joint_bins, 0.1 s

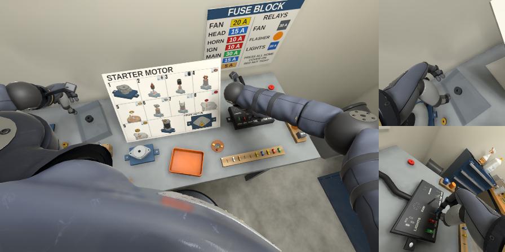R joints 68 4 -107 66 46 -95 137, 561 -77 66, 3 -8 -100, 46 -89 9, 0, tips 15 40 123, 18 54 125, 6 45 62, -10 43 56, -22 41 51. L joints 70 115 -112 120 24 -37 88, 278 573 160, 0 0 -100, -75 -66 0, 44, tips 15 -17 124, 23 -77 125, 6 -76 125, -10 -40 66, -21 -39 60. Torso joints 858. Base. Head 23 63. Camera 109 25 709, 42 18 -89, 39 -92 0

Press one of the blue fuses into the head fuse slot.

127 127 128 126 128 129 128 0 128 128 128 128 128 128 128 128 128 128 128 128 128 128 128 128 128 128 128 128 128 128 118 128 128 128 128 128 128 128 128 128 128 128 128 128 128 128 128 128 128 128 128 128
